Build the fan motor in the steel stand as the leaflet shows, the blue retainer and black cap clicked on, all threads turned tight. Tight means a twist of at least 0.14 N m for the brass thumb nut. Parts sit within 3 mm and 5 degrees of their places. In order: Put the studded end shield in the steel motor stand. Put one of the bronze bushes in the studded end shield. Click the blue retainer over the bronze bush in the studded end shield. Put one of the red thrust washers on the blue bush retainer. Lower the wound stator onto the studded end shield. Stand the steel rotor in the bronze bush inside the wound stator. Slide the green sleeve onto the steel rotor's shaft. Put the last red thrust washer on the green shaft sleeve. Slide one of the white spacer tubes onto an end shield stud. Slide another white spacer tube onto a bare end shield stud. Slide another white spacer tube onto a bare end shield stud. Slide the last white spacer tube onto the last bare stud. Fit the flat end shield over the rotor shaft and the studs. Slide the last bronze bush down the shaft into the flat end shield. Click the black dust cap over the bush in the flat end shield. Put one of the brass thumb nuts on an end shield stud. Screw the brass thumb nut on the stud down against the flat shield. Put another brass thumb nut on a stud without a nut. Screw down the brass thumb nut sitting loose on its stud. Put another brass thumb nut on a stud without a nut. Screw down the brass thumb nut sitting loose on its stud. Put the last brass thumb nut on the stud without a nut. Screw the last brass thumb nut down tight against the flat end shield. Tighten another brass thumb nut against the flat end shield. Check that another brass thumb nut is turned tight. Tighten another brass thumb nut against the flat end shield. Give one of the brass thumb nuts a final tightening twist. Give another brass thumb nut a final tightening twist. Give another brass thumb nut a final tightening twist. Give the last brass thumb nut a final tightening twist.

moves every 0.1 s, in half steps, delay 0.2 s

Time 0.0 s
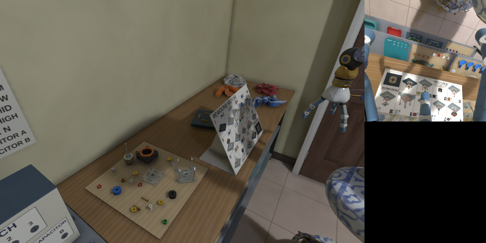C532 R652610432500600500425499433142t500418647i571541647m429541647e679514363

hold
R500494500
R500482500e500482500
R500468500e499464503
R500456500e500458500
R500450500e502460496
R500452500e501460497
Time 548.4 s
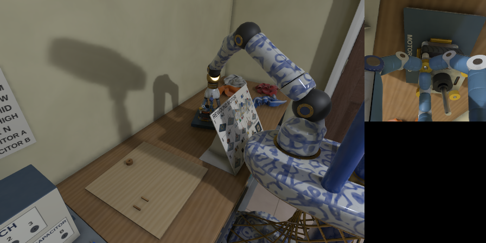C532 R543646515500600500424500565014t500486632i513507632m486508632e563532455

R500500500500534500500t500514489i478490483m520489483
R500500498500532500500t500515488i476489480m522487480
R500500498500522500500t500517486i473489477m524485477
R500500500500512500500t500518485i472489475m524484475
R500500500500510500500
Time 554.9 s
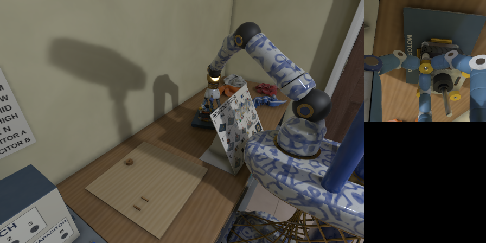C532 R544646515500600500425499566018t500484633i515509633m485508633e563532455

Rt500503497i493496495m507496495
Rt500509492i484490487m518490487
Rt500512489i480488483m521488483
Rt500512491m520489485
Ri481489485m520490485
hold
Rt500514489i479488481m522489482
R500498498500502500500t500516487i477487478m524487479
R500498498500516500500t500518485i475486475m526486476
R500498498500530500500
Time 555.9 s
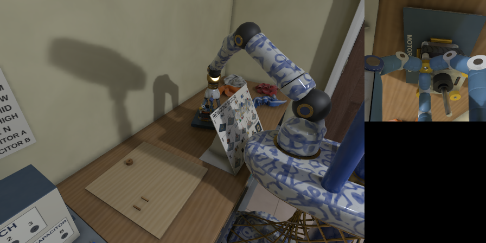C532 R544646515500600500425499566014t500486632i513508632m486507632e563532455

R500498498500532500500i474486475
R499500498500530500500
R499500498500524500500
R499500498500514500500
R499500498500510500500
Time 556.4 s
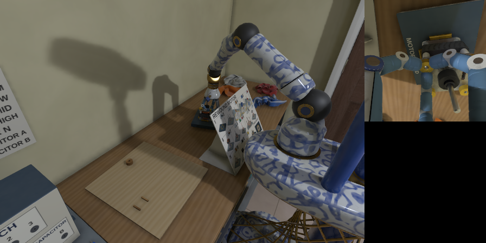C532 R544646515500600500443500582014t500486632i515506633m489509632e561532454

R499500498500510500500i472489475m522483477
R499500498500510500500
R499500498500508500500
R499500498500508498500i471490474m522482476
R499500498500510498500
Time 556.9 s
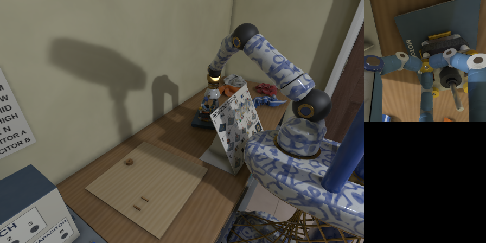C532 R544646515499600500451500587014t500486632i515506633m489510633e561532453

R498500500500510500500
R498500500500510500500
R498500500500510500500i470491474m521481476
R498500500500508500500
R500500500500508500500
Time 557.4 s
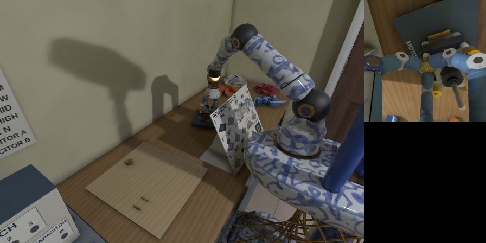C532 R544646515500600500458500591014t500486632i516505633m489510633e560533453

R500500500500510500500i470492474m520479476
R500500500500510500500
R500500500500510498500
R500500500500510498500i469494473
R500500500500510500500
